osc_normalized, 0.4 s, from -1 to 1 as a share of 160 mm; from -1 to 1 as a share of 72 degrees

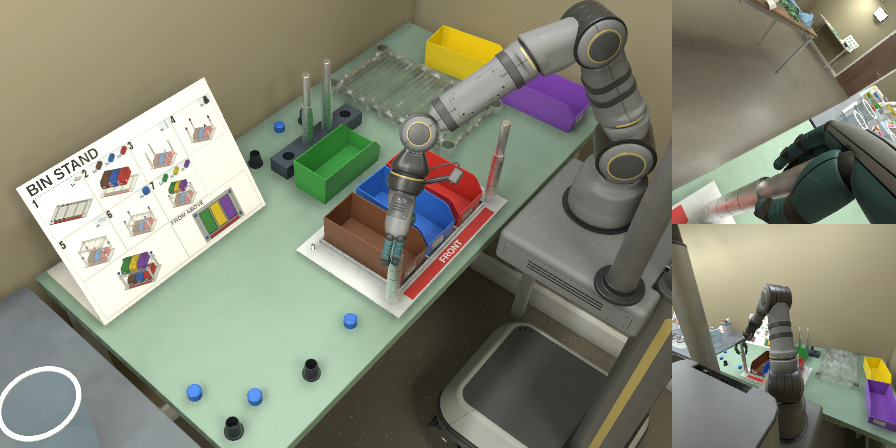R 261 408 158, 1 0 -100, -33 94 -1, 31, tips 12 17 105, 18 61 105, 4 61 106. Base. Camera -198 1104 1146, 44 -51 -74, -75 -66 1

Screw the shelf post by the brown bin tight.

[-0.002, 0.007, -0.012, 0.000, 0.000, 0.000, 0.26, 0.000, 0.020, 0.000, 0.000, -0.016, 0.000, 0.000, -0.019, 0.000, 0.000, 0.000, 0.000]
